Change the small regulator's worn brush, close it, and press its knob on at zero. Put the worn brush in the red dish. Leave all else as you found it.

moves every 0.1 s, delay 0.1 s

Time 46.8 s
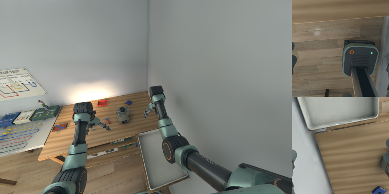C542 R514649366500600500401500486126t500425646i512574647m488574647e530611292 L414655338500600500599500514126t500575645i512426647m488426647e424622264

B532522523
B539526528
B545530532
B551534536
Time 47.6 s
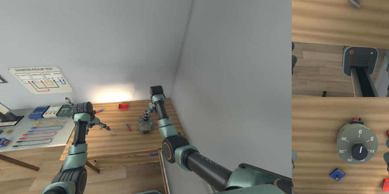C542 R514650366500600500401500486126t500425646i512574647m488574647e532611290 L415656337500600500599500514126t500575645i512426647m488426647e426622262

B561542544
R499499499 B557539542
B555538541
B553536539
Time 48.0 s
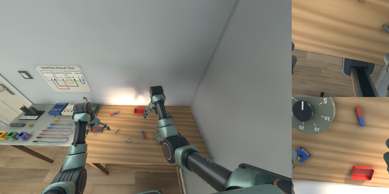C542 R514650365500600500401500486126t500425646i512574647m488574647e532611289 L415656337500600500599500514126t500575645i512426647m488426647e426622261

B547532534
B542528531
B535524526
B528518520
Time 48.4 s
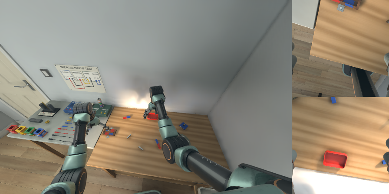C542 R514650365500600500401500486126t500425646i512574647m488574647e533611289 L415656336500600500599500514126t500575645i512426647m488426647e427622261

B520513514
B513508509
hold
hold
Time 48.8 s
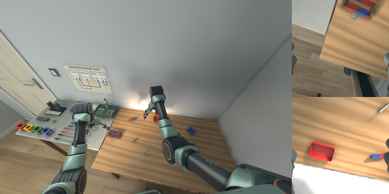C542 R515650365500600500401500486126t500425646i512574647m488574647e533611289 L415656336500600500599500514126t500575645i512426647m488426647e427622261

hold
hold
hold
hold
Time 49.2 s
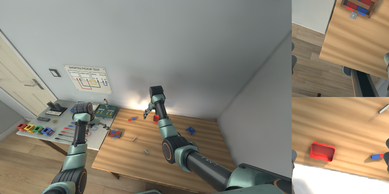C542 R514649366500600500401500486126t500425646i512574647m488574647e531611291 L414656337500600500599500514126t500575645i512426647m488426647e425622263

hold
hold
hold
hold
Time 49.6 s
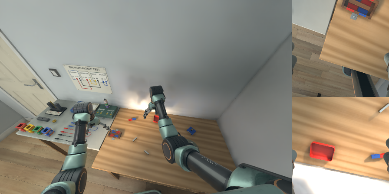C542 R514650365500600500401500486126t500425646i512574647m488574647e532611290 L415656337500600500599500514126t500575645i512426647m488426647e426622262

R501502499e501501502 L501502499e500502502
R500509499e501508502 L500509500e500509502
R501517500e501516502 L500517500e500517502
R501524499e501521501 L500523499e500521501
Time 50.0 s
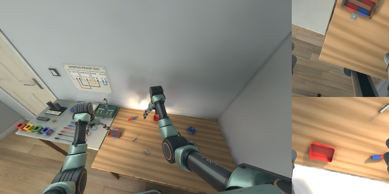C542 R514650366500600500401500486126t500425646i512574647m488574647e532611290 L415656337500600500599500514126t500575645i512426647m488426647e426622262

R501527499e501522501 L501527499e501523500
R500524498e500521501 L501524499e501522501
R500521498e500521502 L501521499e500521501
R501519499e500520502 L501519499e500520502
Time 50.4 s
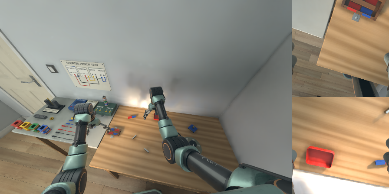C542 R514651366500600500401500486126t500425646i512574647m488574647e532611290 L415657337500600500599500514126t500575645i512426647m488426647e426622262

R501517499e500519503 L500517499e500520502
R501510499e500516503 L500510499e499516503
hold
L501499499
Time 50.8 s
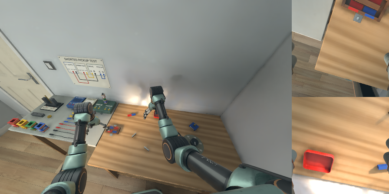C542 R514649365500600500401500486126t500425646i512574647m488574647e532611290 L415655337500600500599500514126t500575645i512426647m488426647e426622262

hold
hold
hold
R511499491504498501500t500507500i500493500m500493500
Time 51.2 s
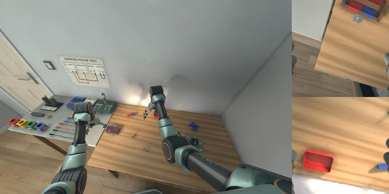C542 R514649366500600500401500486126t500425646i512574647m488574647e532611290 L415656337500600500599500514126t500575645i512426647m488426647e426622262

R523498483508497501500t500512500i500488500m500488500
R533497474509495501500t500511500i500489500m500489500
R538495470508494500500t500509499i500490499m500490499
R542496468508494500500t500507500i500489500m500489500
